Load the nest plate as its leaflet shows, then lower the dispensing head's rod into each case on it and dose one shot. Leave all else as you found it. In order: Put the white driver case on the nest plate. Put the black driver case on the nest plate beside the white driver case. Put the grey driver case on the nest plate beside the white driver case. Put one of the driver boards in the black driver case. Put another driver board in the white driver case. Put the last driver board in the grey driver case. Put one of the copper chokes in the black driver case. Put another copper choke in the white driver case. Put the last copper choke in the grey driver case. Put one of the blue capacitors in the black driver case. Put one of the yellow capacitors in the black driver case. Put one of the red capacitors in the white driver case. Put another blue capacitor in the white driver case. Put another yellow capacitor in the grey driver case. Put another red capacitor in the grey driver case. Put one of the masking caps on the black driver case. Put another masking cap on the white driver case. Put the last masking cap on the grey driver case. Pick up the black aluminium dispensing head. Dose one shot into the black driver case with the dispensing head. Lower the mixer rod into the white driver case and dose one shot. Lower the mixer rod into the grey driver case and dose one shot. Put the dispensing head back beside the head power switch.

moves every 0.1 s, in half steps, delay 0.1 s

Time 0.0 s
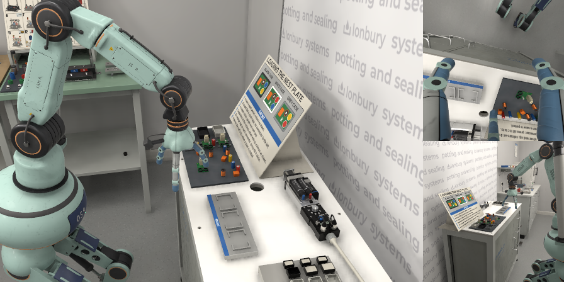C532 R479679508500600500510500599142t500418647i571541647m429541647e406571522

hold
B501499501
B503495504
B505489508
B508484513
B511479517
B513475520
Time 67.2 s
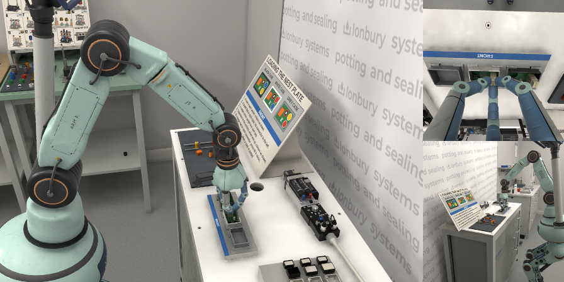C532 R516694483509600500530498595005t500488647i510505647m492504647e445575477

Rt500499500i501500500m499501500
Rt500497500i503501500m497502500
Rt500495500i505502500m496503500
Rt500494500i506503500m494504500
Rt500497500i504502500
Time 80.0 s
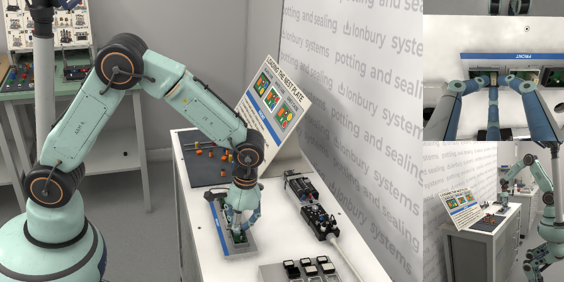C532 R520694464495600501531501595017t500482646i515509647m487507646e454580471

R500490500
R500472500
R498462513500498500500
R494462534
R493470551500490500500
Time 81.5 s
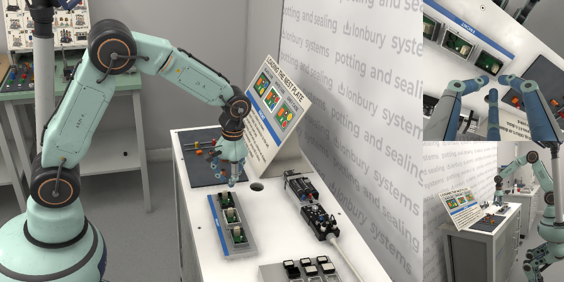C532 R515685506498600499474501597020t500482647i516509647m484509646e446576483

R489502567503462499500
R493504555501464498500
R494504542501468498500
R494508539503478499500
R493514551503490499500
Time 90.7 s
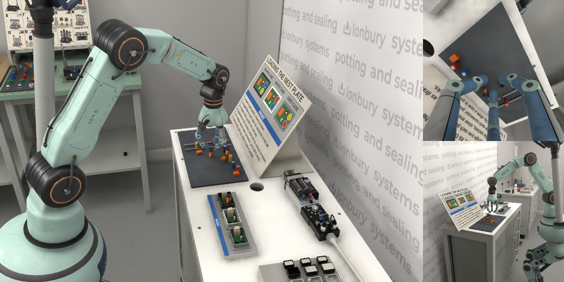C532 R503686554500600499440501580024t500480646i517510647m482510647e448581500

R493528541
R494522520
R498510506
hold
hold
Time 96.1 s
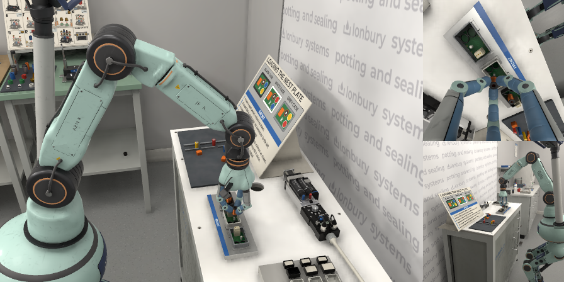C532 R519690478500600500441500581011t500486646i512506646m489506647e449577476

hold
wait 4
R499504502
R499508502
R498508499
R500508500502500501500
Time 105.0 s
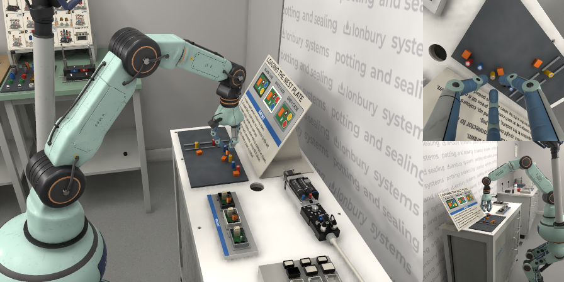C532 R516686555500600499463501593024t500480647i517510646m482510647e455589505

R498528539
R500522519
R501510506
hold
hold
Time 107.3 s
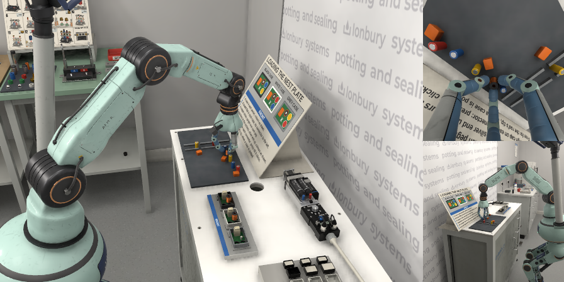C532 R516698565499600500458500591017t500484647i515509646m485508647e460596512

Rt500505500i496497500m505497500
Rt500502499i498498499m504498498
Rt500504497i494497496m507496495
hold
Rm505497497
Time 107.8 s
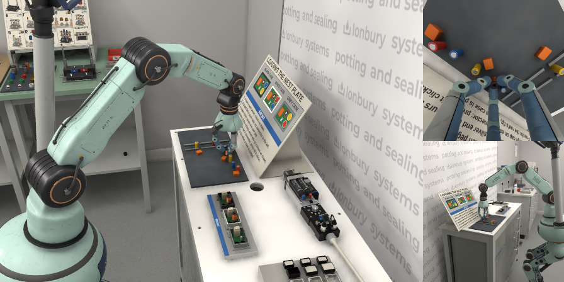C532 R516698565499600500458500591011t500487647i513507647m489506647e460596512

hold
R500490500
R500474500
R500456493
R501442477
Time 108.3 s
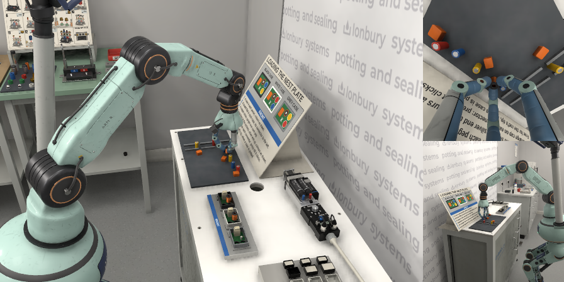C532 R516696565499600500458500591010t500487646i512507646m489506646e459596512

R502444449500498500500
R505462420500496500500
R506480399499494502500
R506492392499494502500
R506498392500494500500
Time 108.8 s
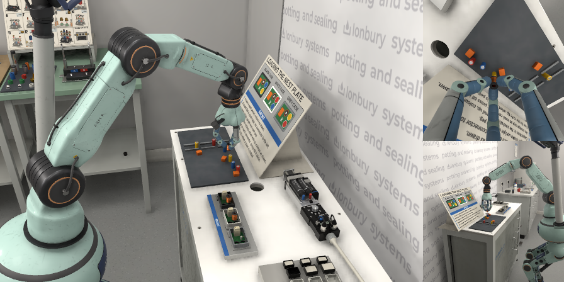C532 R517684549499600501455499590010t500487646i512507646m489506646e454586501

R505498393500494500500
R505498393497494501500
R506500392497494501500
R506500392498494499500
R506500392500494500500
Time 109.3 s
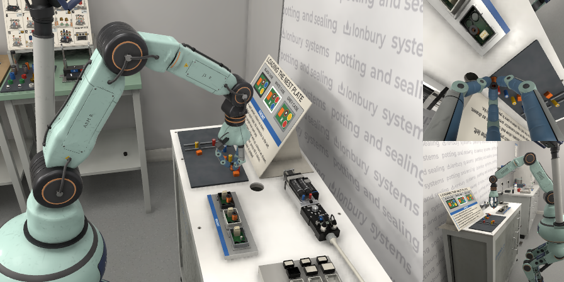C532 R519684519499600501450499587010t500487646i512507646m489506646e450579488

R505500393500494500500
R505500393497494501500
R505498393497494501500
R508500393
R507502395498494499500
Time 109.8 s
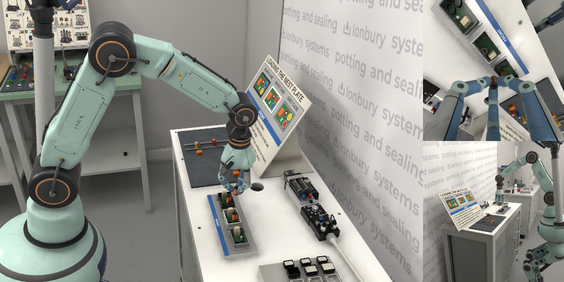C532 R520684490499600501445499584010t500487646i512507646m489506646e447576479

R505504398498492499500
R505508405498492499500
R504516417
R503524440
R502530468
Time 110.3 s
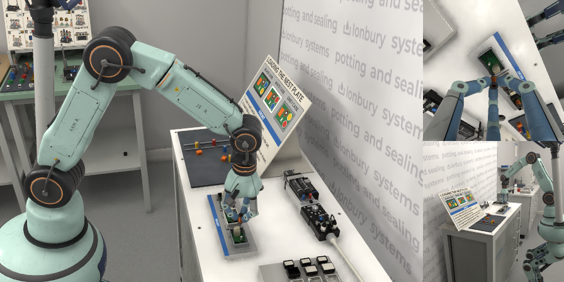C532 R522686463500600501441499581010t500487646i512507646m489506646e449577471

R501526491
R500514500
hold
hold
hold
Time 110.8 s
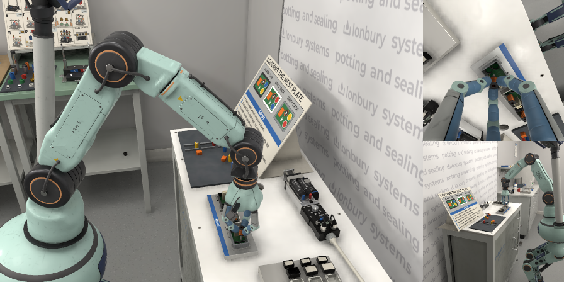C532 R522691459500600500441500581010t500487646i512507646m489506646e452579470

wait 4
R500504500498500499500
R500506500497500498500
R497506501497500498500
R497506501
R500508500498500499500
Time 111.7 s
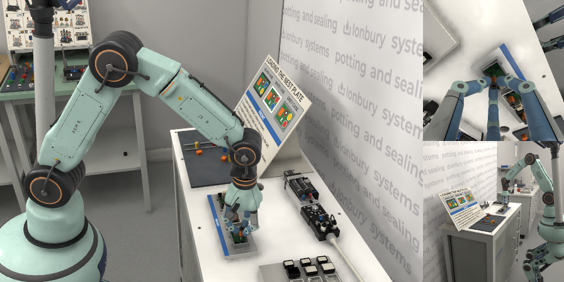C532 R522692459501600498441502581010t500487646i512507646m489506646e452579470

R500508500
R500508500
R500508500
R500508500
R500506500
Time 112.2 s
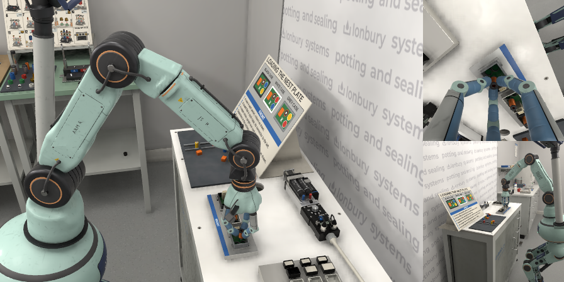C532 R522694459501600498441503581010t500487646i512507646m489506646e453579470

hold
hold
hold
Rt500502499i498498499m503499499
Rt500499500i499500500m500499500
Rt500498500i502501500m498501500
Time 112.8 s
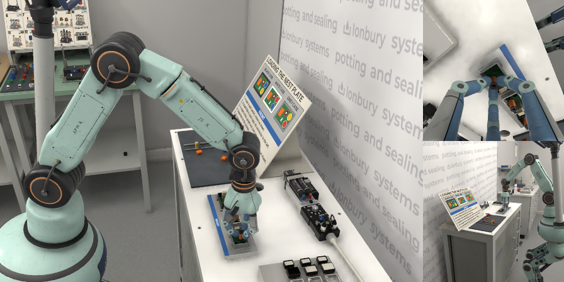C532 R522694459501600498441503581011t500487646i513507646m489506646e453579470

Rt500496500i503502500m496502500
Ri503502500
hold
Ri500501500m497502501
Rt500499500i499500500
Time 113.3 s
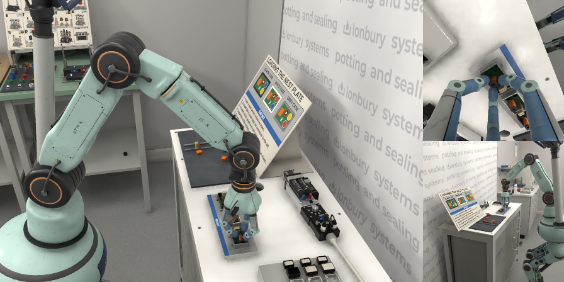C532 R522695459501600498441503581018t500482646i516509646m486507646e453579470

R500492500m497502501
R500474500
R498460513i501500500
R499458538t500499500
R499466559500508500500
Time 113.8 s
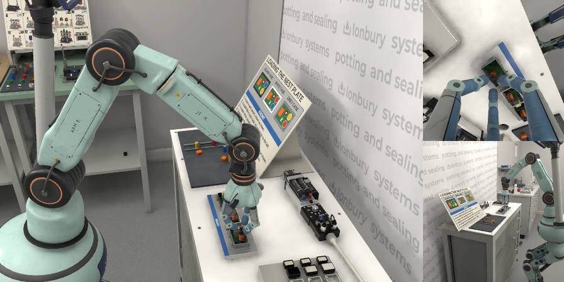C532 R522689461502600497441503581021t500482646i516509646m483509647e450578471

R500480569502522501500
R498492580502530501500
R499498593502532501500
R499500604502532501500
R498500609502532501500
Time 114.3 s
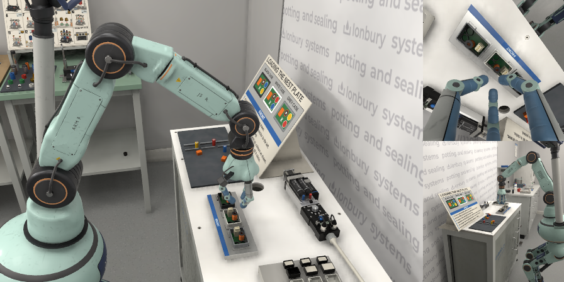C532 R522685483501600498461502592022t500481646i516509646m483509647e448576477

R498502606502530501500
R499502607503530499500
R498500609503530499500
R498500609503530499500
R497502603503532499500
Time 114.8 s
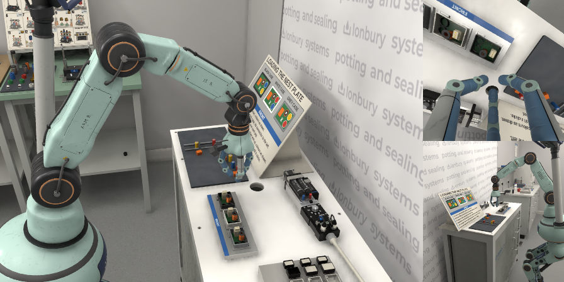C532 R521685513500600498488502599022t500481646i516509646m483509647e450579486

R499502597502534501500
R498502580502532501500
R500504555503528499500
R500508548503520499500
R499516557503510499500
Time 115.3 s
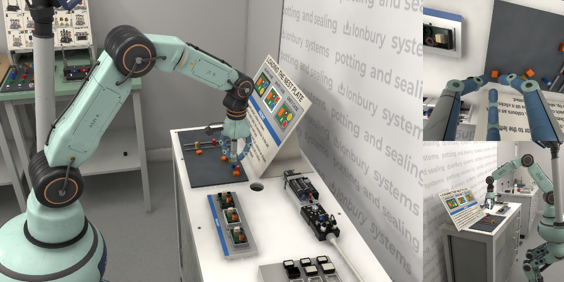C532 R521685534500600499517501599022t500481646i516509646m483509647e454583495

R499522557
R498528539
R500522519
hold
R500502500500500500500
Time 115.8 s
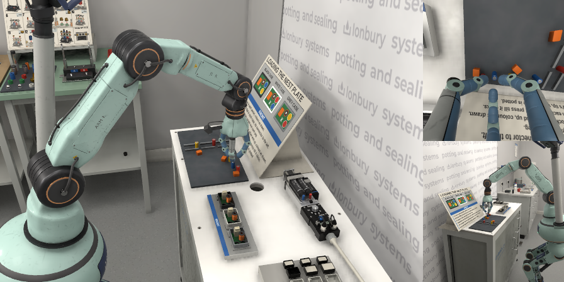C532 R520691545500600500519500598022t500481646i516509646m483509647e457588501

hold
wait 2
R498508499t500496500i503502500m497502500
R497518498
R498524499
R500524500m499501500
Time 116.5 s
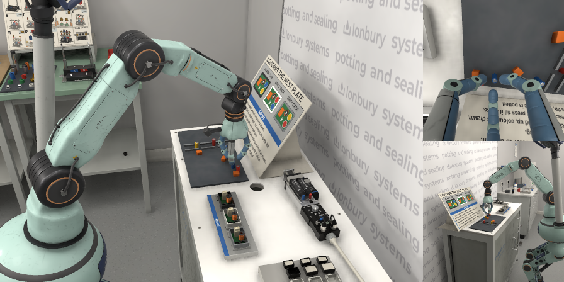C532 R520694544500600500519500598028t500477646i519511646m481510647e458589501

R500522500
R500516500
hold
hold
hold
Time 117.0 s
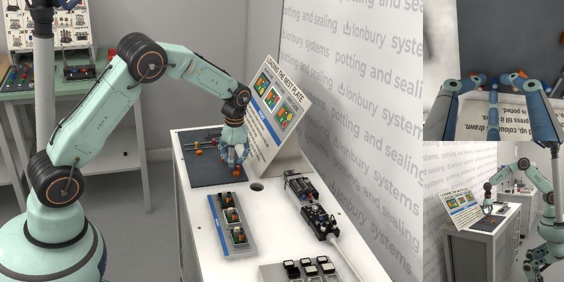C532 R520698544500600500519500598029t500477646i519511646m480511647e459590502

Rt500504500i496498500m505497500
hold
Rt500504500i496498500m505497500
Rt500504500i496497500m505497499
Rt500504500i496497500m505497500
Rt500504500i496497500m505498500
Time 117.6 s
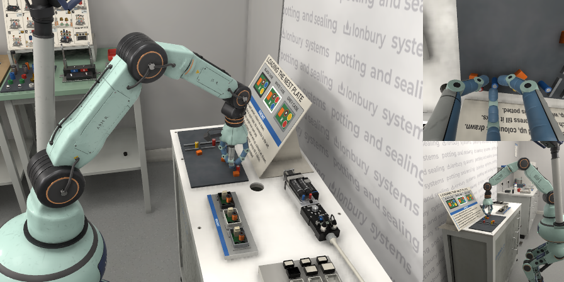C532 R520698544500600500519500598017t500483646i514508647m487507647e459590502

Rt500504500i496498500m504498500
Rt500504501i499500500m501500500
Rt500504500
Rt500505500
Rt500502499i497498498m504498498
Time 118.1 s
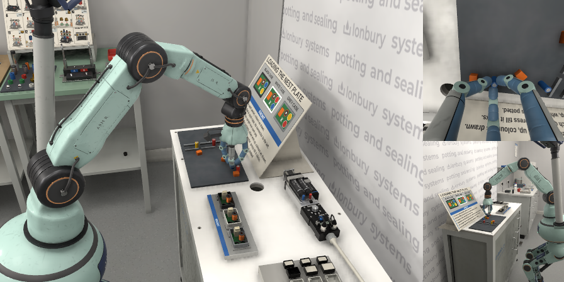C532 R520698544500600500519500598010t500488647i513507647m489506647e459590502

Rt500504498i492495496m508495496
hold
Ri493496497
R500490500t500504498i493497497m507497497
R500474500
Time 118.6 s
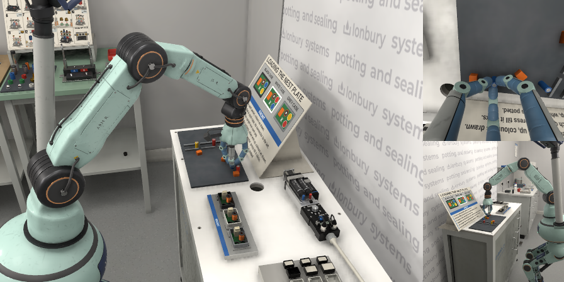C532 R520697544500600500519500598008t500489647i512506647m490505647e459590502

R499454490
R498440475
R497446453500494500500
R496464430500482500500
R493482412499476502500
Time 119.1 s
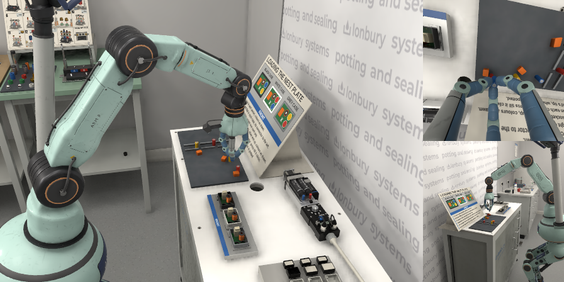C532 R519685537500600500515500599008t500489647i512506647m490505647e454584497

R492492399499474502500
R492496395500472500500
R492500392500472500500
R492502402500472500500
R493504419497472501500
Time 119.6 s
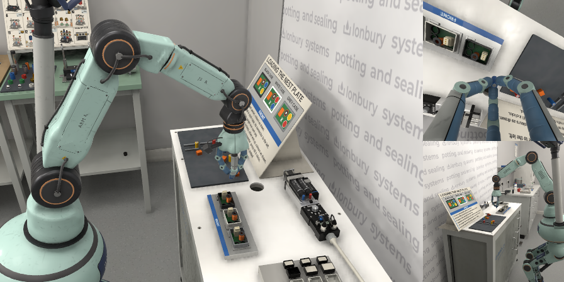C532 R517684509500600501490499600008t500489647i512506647m490505647e447577485

R493508433497478501500
R494514439
R496522452
R499530476
R500528493
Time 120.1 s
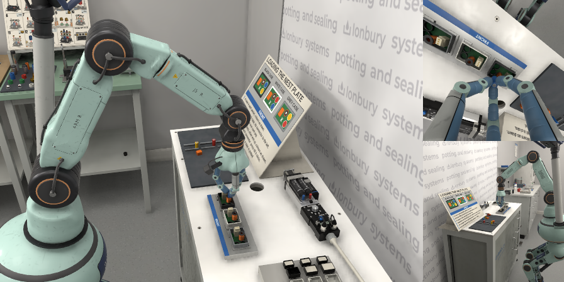C532 R516689493499600500478500597008t500489647i512506647m490505647e446576480

R501514498
hold
Ri494497497m508498496
R500500500500498500500
hold
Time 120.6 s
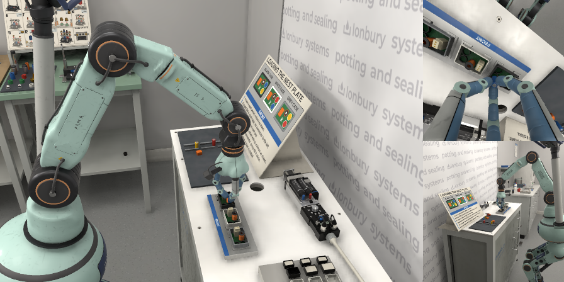C532 R516690492500600500478500597008t500489647i512506647m490506647e447576480

hold
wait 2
R499504502
R501508503501500498500
R502508501
R500508500
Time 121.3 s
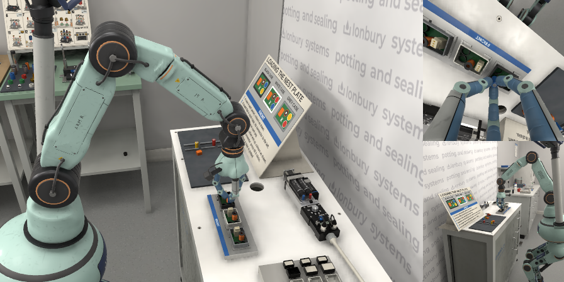C532 R516691493500600500477500597008t500489647i512506647m490506647e448577480

R500508500501500498500
R500508500
R500508500
R500508500
R500506500
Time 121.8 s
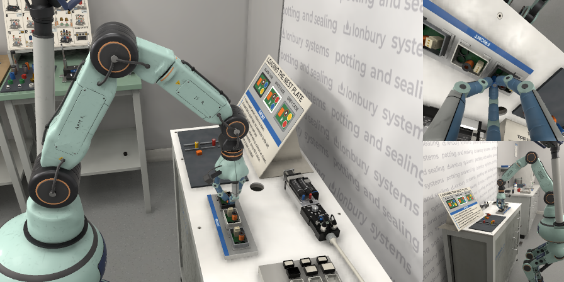C532 R516693493501600501477500597008t500489647i512506647m490506647e448577480

R500504500
hold
hold
R500500500
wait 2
Rt500502499i496499499m503499499
Rt500499500i499500500m501500500
